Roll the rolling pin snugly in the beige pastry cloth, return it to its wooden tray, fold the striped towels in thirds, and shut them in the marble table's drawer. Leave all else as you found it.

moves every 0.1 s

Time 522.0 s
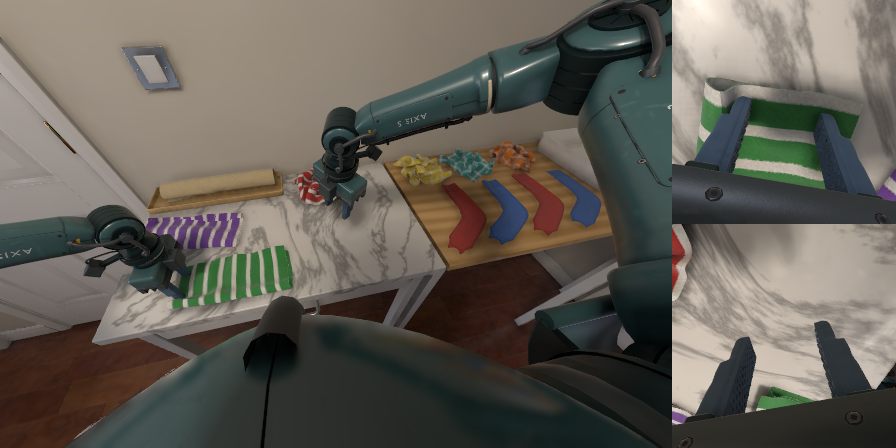C549 R501599352497598519575514435047e569516322 L405628313500600500481500598050e371536258 E489549

R497491515503484497500 L473501495
R497491515502484497500 L473501495
R496491516502485497496 L473501495
R496491516503485497500 L473501495
R496490515503485497500 L473501495
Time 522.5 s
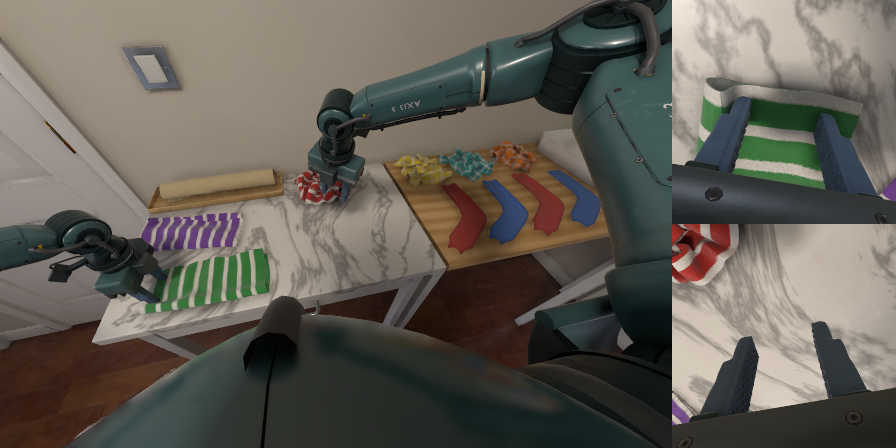C549 R499594360497597522591512459043e567516322 L391628310500600499481501598050e368537250 E489549

R496490515503485498500 L473501495
R496490516503484498497e496497500 L473501495
R497491516503484497500 L473501495
R497491515502486497500 L475501495
R497495509501491498500 L484501497
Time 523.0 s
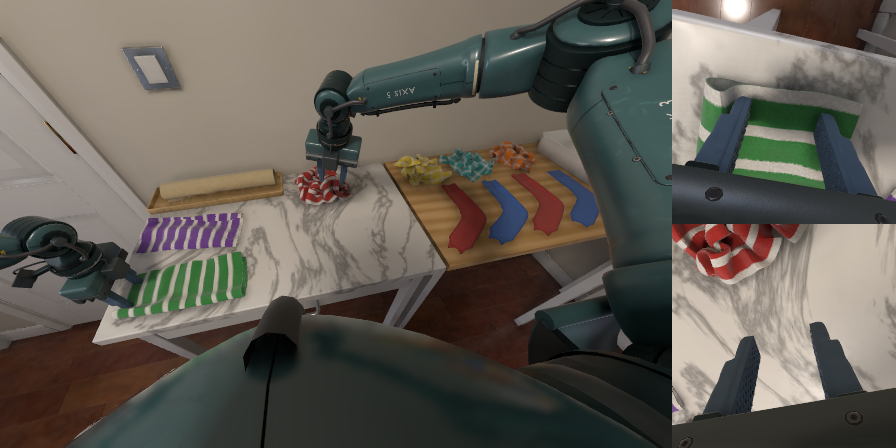C549 R498589368495597525599508485040e565515322 L378628307500600499481501598050e366538243 E489549

R499498503
hold
R500500500
L500501500501499500500
hold
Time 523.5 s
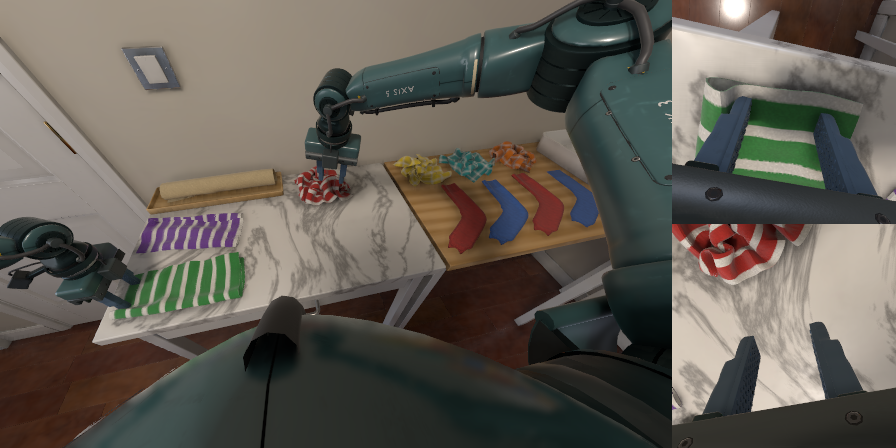C549 R497589368495597525599508487040e564515322 L378628307500600500480500598050e366538242 E489549

L500501500500500500500
R499501500
hold
hold
hold
R505505508502494500495 L500495500
